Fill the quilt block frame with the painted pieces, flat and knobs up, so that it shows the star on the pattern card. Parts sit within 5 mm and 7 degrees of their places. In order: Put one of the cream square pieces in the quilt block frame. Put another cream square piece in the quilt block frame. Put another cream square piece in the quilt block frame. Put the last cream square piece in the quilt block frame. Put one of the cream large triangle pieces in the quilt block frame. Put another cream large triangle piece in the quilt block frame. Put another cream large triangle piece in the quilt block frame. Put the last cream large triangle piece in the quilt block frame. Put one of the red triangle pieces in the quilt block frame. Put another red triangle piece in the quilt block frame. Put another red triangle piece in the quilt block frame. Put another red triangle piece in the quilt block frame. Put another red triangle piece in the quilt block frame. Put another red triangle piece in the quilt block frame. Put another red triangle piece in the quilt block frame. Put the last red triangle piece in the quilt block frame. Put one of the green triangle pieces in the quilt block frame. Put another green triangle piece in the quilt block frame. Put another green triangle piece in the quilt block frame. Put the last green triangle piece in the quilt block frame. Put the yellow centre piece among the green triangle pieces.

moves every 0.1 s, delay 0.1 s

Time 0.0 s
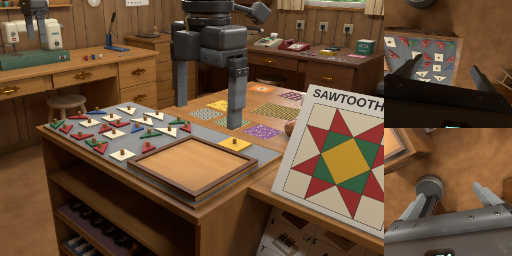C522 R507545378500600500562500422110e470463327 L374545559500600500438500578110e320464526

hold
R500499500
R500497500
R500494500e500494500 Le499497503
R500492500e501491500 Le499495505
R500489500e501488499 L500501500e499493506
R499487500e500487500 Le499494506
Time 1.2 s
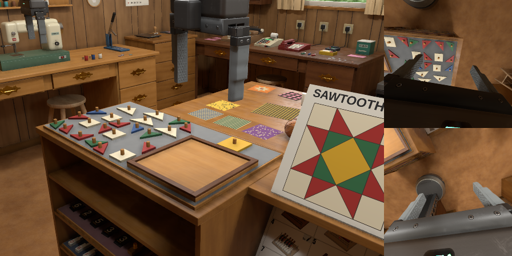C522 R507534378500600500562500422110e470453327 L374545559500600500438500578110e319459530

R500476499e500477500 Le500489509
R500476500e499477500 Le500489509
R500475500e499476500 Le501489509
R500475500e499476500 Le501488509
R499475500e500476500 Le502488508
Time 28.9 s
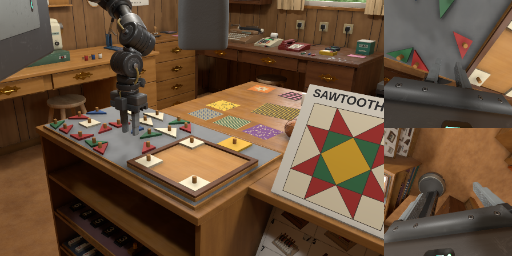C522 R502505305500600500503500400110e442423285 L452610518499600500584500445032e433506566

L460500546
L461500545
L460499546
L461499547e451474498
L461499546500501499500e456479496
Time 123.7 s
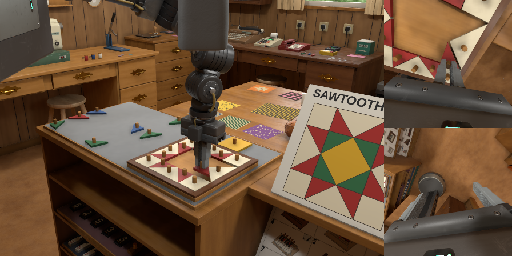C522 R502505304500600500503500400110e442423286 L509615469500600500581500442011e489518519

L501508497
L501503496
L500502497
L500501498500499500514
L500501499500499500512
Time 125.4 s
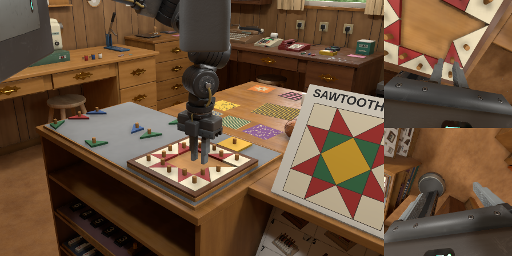C522 R503505304500600500503500400110e442423286 L505610471500600500582500443023e488515523

L456500547
L456500545500499501500
L456500545
L456500545500499501500e453491543
L455500546500499500500e448490541
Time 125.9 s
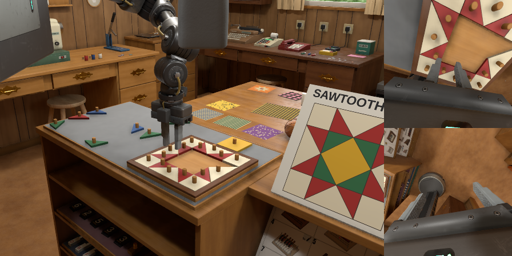C522 R502505305500600500503500400110e442423286 L485610493500600500583500444032e470513545

L455500546e445488537
L455500546500499500500
L456500545
L456500545500499500500
L455500546500499500500
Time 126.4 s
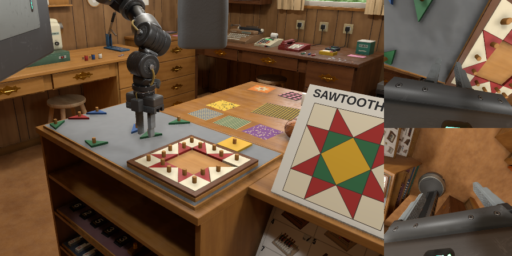C522 R502505305500600500503500400110e442423286 L464610515500600500583500445032e443507563

L456499546
L455500546500499500500
L455500546
L455500546500499500500
L456499546500499500500
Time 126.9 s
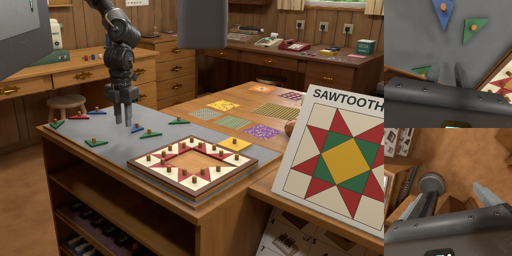C522 R502505305500600500503500400110e442423286 L443610537500600500584500446032e413497570

L457499545500499500500
L456500546500499500500e458479495
L456500546500499500500
L455500546
L455499546500499500500
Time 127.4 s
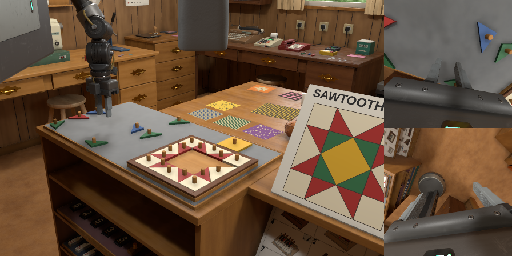C522 R502505304500600500503500400110e442424286 L422610559500600500585500447032e392486569

L456500545500499500500
L456500545500498500500e483493495
L456502545
L458505543
L469511533
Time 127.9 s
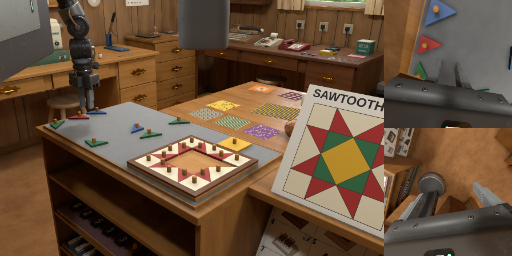C522 R502505304500600500503500400110e442423286 L401610580500600499586500449032e383481567

L480515522501499500500
L492512510
hold
L499500500
hold
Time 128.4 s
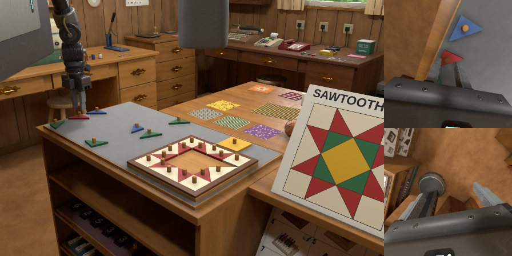C522 R502505305500600500503500400110e442423286 L392615590500600500587500450032e386486568

hold
hold
L500510500e510507503
L500518499e526514506
L501519499e533515507
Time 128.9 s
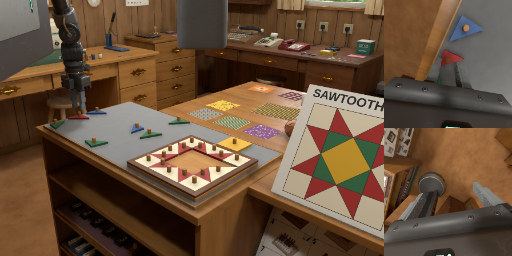C522 R502505305500600500503500400110e442423286 L391615590500600500587500450032e387486568

L500513499500500500468e527512506
L499507500e517508503
L499504499e510505502
hold
hold
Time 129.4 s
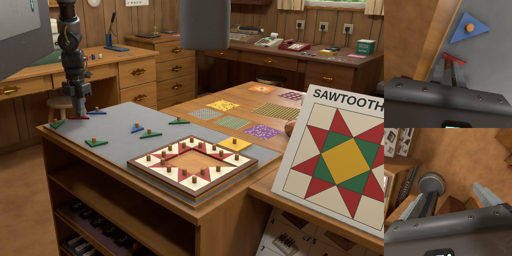C522 R502505305500600500503500400110e442423286 L391622590500600500587500450011e398492570

hold
hold
hold
hold
Re500500500 L500486500e490485499
L503472498e482470496
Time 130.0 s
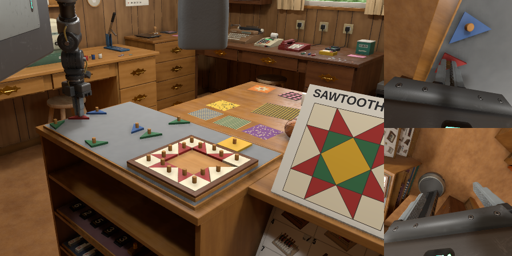C522 R502505305500600500503500400110e442423286 L391621590500600500587500450010e398492570

L513462489e479461495
L528464477
L541475467
L547488463
L550497461
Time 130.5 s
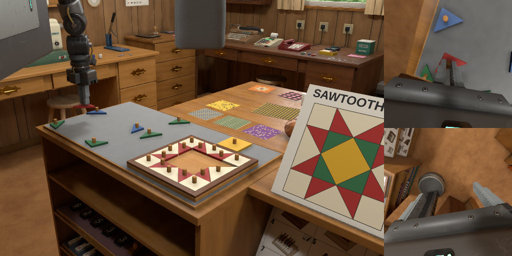C522 R502505304500600500503500400110e442423286 L402607581500600501587500450010e390477568

L550500461
L549501461
L549501460
L549500460
L549500460
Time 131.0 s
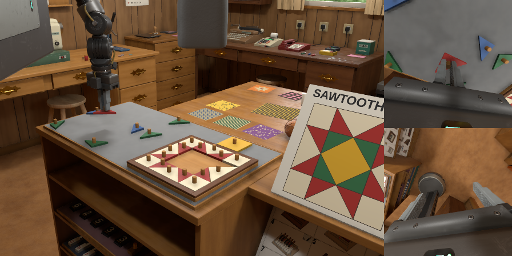C522 R502505305500600500503500400110e442423286 L426607562500600500587500450010e396481569

L550500461
L550500461
L550500460
L549500460
L549500460
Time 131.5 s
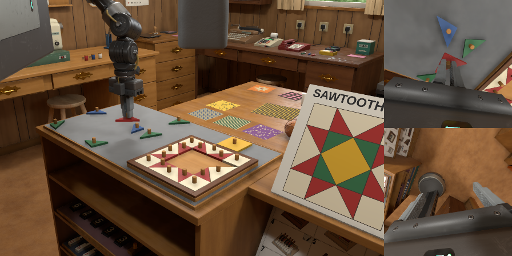C522 R502505305500600500503500400110e442423286 L449607543500600500587500450010e410494571

L549500461
L549501460e555529486
L549501460e558524482
L550500460e559521478
L549500461e556518475
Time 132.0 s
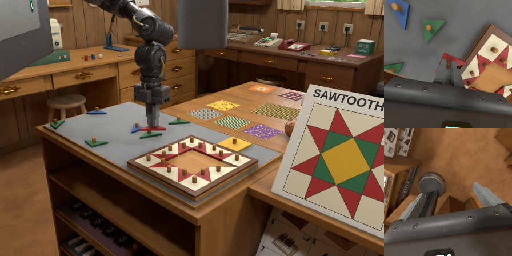C522 R502505305500600500503500400110e442423286 L473607524500600500587500450010e434508565

L549500460
L549500460e555510468
L549500460e555504465
L549499461e553499463
L548499461e550495461
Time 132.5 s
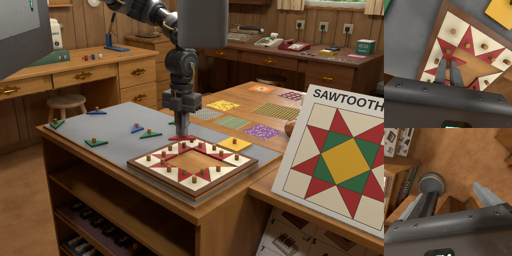C522 R502505305500600500503500400110e442423286 L496607505500600500587500450010e461515551

L549500461e549492457
L548502462
L544504465
L533508473
L523511482
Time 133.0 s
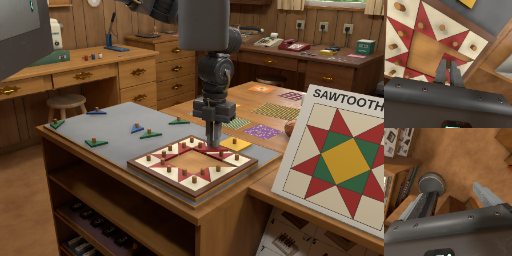C522 R502505304500600500503500400110e442423286 L519608487500600500587500450010e482513531

L511509492
L504504497
hold
L499500500
hold
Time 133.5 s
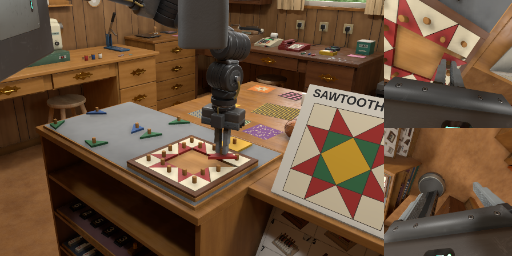C522 R502505305500600500503500400110e442423286 L523611484500600500587500450010e487516524

L500504500
L500512500
L499518500
L499518501
L501513500
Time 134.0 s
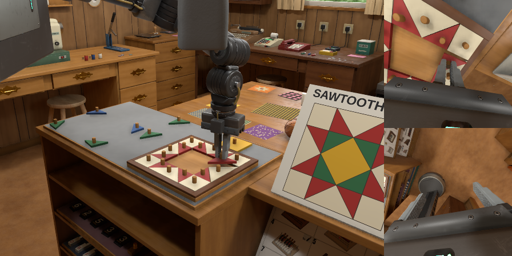C522 R502505304500600500503500400110e442423286 L523616484500600500587500450010e486518523

L504508499
L504504498
L503502499
L501501500500499500515
L501501500500499500512
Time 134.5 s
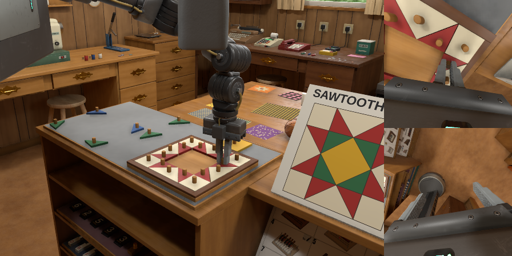C522 R502505304500600500503500400110e442423286 L524619484500600500587500450010e487520521

L500501500
hold
hold
hold
hold
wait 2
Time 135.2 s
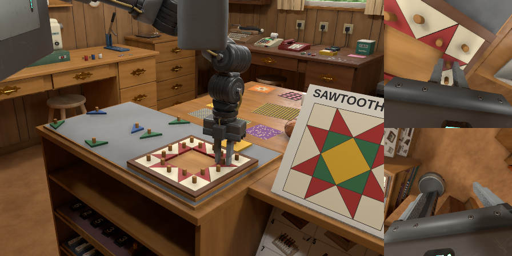C522 R502505304500600500503500400110e442423286 L524619484500600500587500451022e487520521

L500486500
L498474502
L490472511
L478483522500499500509
L468493533
L463498539500498500500
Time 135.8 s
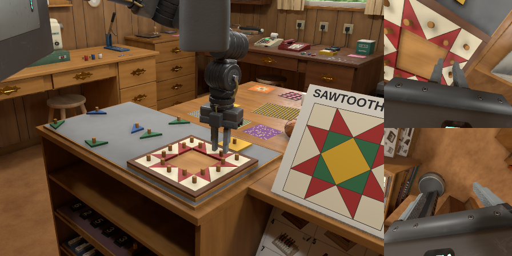C522 R502505304500600500503500400110e442423286 L520610487500600500587500451022e484515528

L461500541500498500500
L461500541499498501500
L462500539500498501500e464491535
L461500539500498501500
L461500539500498500500
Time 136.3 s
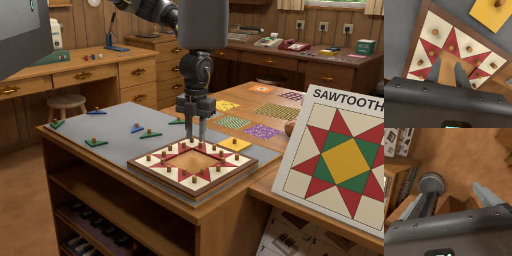C522 R502505305500600500503500400110e442423286 L503610506500600500589500454031e467513547

L461500541500498500500
L462500541500498500500
L462500541500498500500
L461500540500498500500
L462500539500498500500
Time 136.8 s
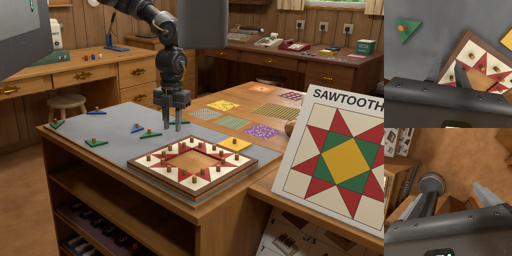C522 R502505305500600500503500400110e442423286 L482610528500600500590500457031e442507563

L462502539500498500500
L463505538500498500500
L470510531
L480515521500499500500
L491512510
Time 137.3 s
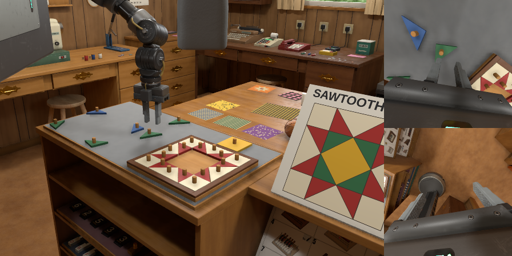C522 R502505305500600500503500400110e442423286 L467612544500600500592500460031e427503568

hold
L500500500
hold
hold
L500509500
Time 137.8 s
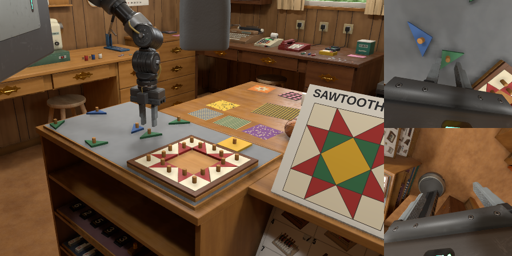C522 R503505304500600500503500400110e442423286 L464615546500600500592500460031e425503568

L500518500
L500519500
L500513500500500500468
L500507499
L500504500
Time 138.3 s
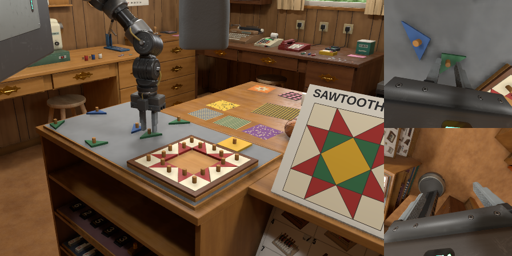C522 R503505305500600500503500400110e442423286 L465621546500600500592500460031e427506568

hold
hold
hold
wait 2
L500486499
L502472497500501500500
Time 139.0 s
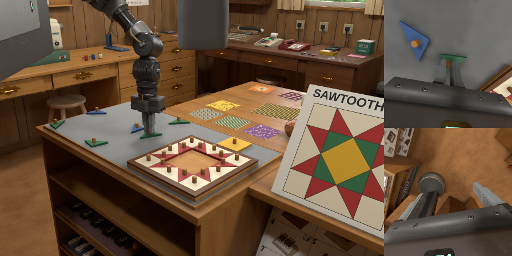C522 R502505305500600500503500400110e442423286 L465622546500600500592500460010e428507567

L511463488500505500500
L521466476500508501500e515493498
L531476465500511501500e531502493
L538487460500511501500e544506488
L540497457500512500500
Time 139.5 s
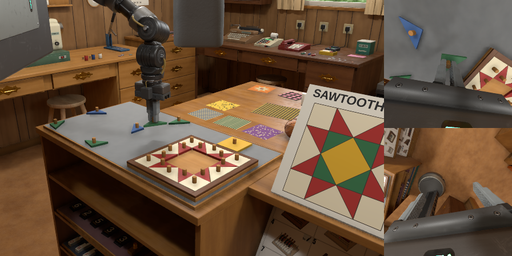C522 R502505304500600500503500400110e442423286 L471608539500600500588500452010e431503567

L539499457500511500500
L538500456500511500500
L538500457500511500500
L538502457500511500500
L536504459500511500500
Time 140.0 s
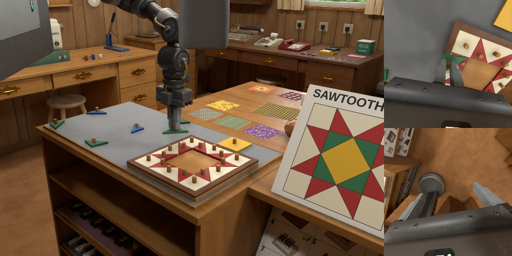C522 R502505305500600500503500400110e442423286 L490607518500600500577500436010e454509557

L529509468500510500500
L520512478500508499500
L509509490
L502504496
hold
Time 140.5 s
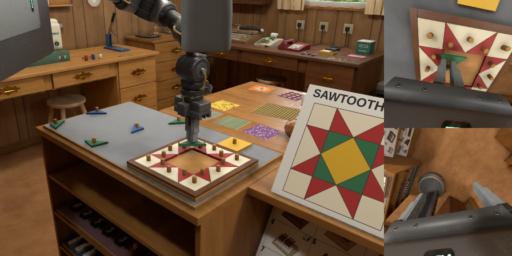C522 R503505304500600500503500400110e442423286 L502611504500600500567500426010e468513546

hold
hold
L500508500
L500515500500501500500
L500519501
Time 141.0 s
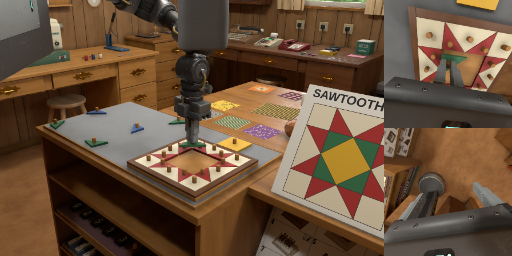C522 R502505304500600500503500400110e442423286 L502612504500600500567500426010e468514546

L500516501
L500511502
L500506502
hold
L499501501500500500515
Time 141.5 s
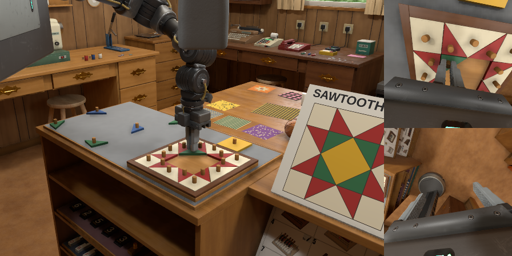C522 R502505305500600500503500400110e442423286 L502618504500600500567500425010e468518545

L500501500500500500512
hold
hold
hold
hold
L499486500
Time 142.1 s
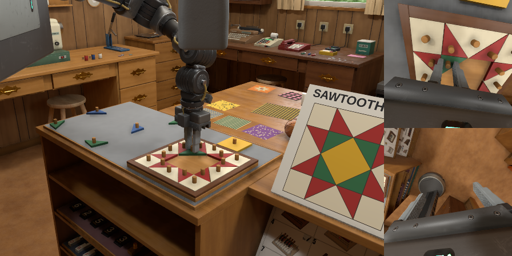C522 R502505305500600500503500400110e442423286 L502619505500600500567500425022e468518545

L497473501
L486472507500499500500e491481514
L472483514500498501509
L457493522500497501500
L449498526500497500500
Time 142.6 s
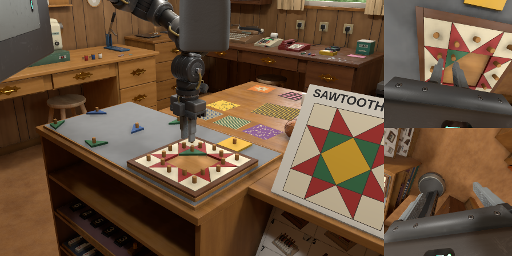C522 R503505304500600500503500400110e442423286 L497610507500600500568500426025e465512550

L445500528500497500500
L444500529500497500500
L444500528500497500500
L444500528500497500500
L444500528500497501500
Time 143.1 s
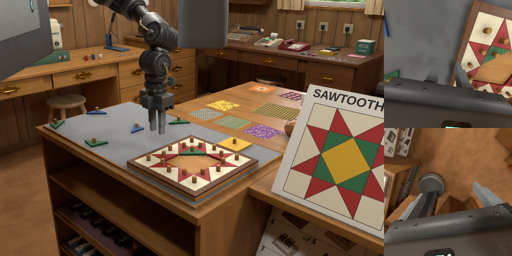C522 R502505305500600500503500400110e442423286 L472610520500600500571500430031e442509563

L444500528500497501500
L445500528500497500500
L444500528499497500500
L444499528499497500500
L445499528500497500500
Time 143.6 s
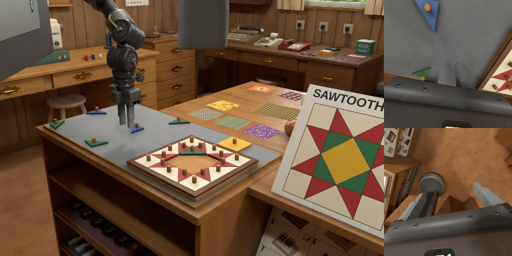C522 R502505305500600500503500400110e442423286 L445610534500600500575500434031e416499570

L445499528500497500500
L444500528500497500500e458472497
L444500528500497500500
L446500527500496499500
L444500528500496500500
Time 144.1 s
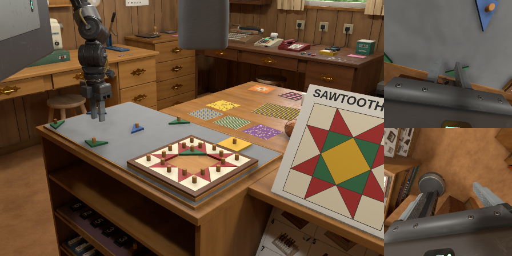C522 R502505305500600500503500400110e442423286 L419610547500600500578500437031e395486570

L445499528500497500500
L445499528500497500500e481485494
L444500528500497500500e481490494
L444502528500497500500e484496495
L447505527500497500500e495503499
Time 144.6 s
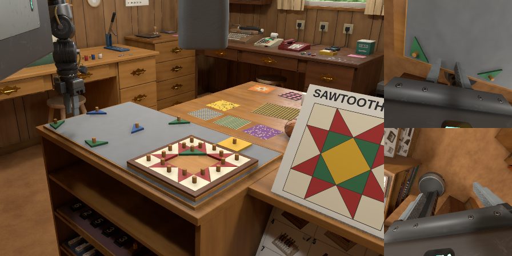C522 R502505304500600500503500400110e442423285 L392610561500600500581500442031e385477567

L460510522e525515508
L474515514500498500500e545528513
L489513505e538525510
L496506501e514513504
Le501502500
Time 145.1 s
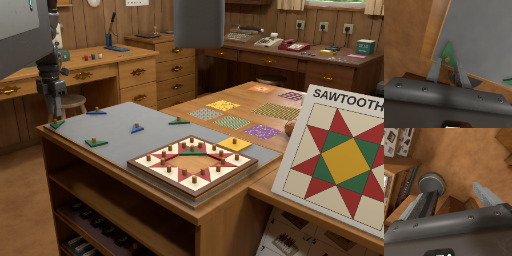C522 R502505305500600500503500400110e442423285 L375614570500600499583500445031e395485569

hold
hold
L501500500
L502506500
L501515500
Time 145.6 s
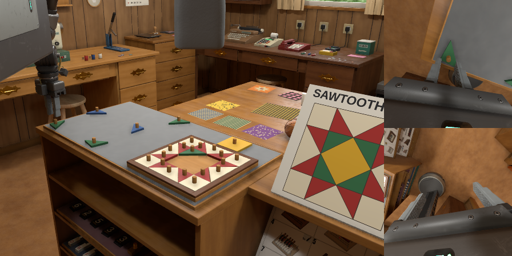C522 R502505304500600500503500400110e442423286 L374615569500600500583500445031e395486570

L500519499
L499516499
L499509499500500500468
L500505499
hold
